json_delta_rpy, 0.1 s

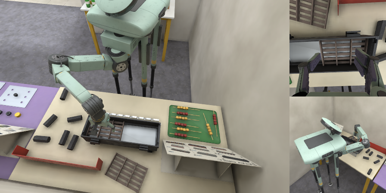R 651 138 184, 0 0 -100, 23 -97 0, 92. Base. Camera 864 457 985, -52 -21 -83, -40 92 2

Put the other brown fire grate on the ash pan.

{"arm": {"position": {"x": 13.3, "y": 18.9, "z": -9.5}, "rotation": {"roll": 0.0, "pitch": 0.1, "yaw": -1.4}}}
